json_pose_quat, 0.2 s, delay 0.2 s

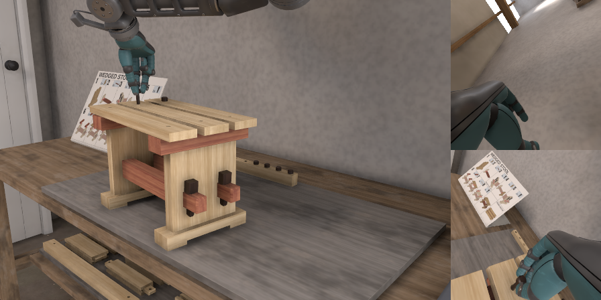R 134 32 292, 0 -7 -100, 96 -29 2, 7, tips 15 33 124, 24 56 126, 7 54 125, -10 43 56. L 391 -264 987, 69 -72 0, 64 61 -47, 22, tips 16 -21 124, 15 -72 125, 7 -43 74, -10 -40 66. Base. Camera -875 -135 422, 96 -4 -27, -4 -100 0
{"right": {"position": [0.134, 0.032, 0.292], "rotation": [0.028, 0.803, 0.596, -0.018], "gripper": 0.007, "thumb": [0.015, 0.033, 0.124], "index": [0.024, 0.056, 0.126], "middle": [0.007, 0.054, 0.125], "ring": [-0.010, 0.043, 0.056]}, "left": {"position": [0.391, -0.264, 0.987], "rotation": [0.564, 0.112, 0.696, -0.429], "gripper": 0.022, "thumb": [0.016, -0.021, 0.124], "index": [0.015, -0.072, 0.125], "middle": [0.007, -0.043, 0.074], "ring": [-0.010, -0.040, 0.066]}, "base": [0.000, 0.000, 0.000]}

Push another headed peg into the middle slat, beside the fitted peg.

{"right": {"position": [0.133, 0.031, 0.290], "rotation": [0.029, 0.802, 0.596, -0.019], "gripper": 0.023, "thumb": [0.015, 0.024, 0.125], "index": [0.025, 0.068, 0.125], "middle": [0.007, 0.067, 0.125], "ring": [-0.010, 0.042, 0.058]}}
